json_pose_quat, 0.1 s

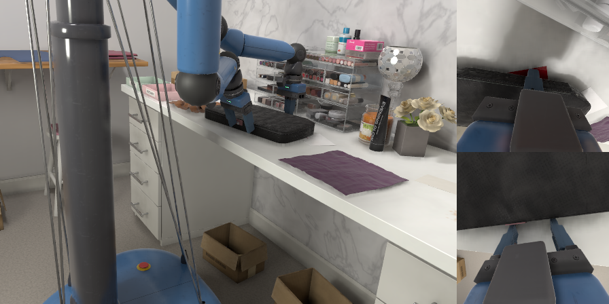R 389 51 779, 40 14 -91, 23 -97 -5, 70. L 632 101 778, -1 -1 -100, 20 -98 0, 0. Base. Camera -348 -1015 1126, 52 79 -32, 85 -53 6
{"right": {"position": [0.389, 0.051, 0.779], "rotation": [0.049, -0.970, -0.109, -0.211], "gripper": 0.070}, "left": {"position": [0.632, 0.101, 0.778], "rotation": [0.003, 0.995, 0.099, -0.007], "gripper": 0.000}, "base": [0.000, 0.000, 0.000]}

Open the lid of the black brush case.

{"right": {"position": [0.397, 0.053, 0.780], "rotation": [0.049, -0.969, -0.108, -0.216]}, "left": {"position": [0.628, 0.100, 0.776], "rotation": [0.002, 0.995, 0.099, -0.013], "gripper": 0.004}}
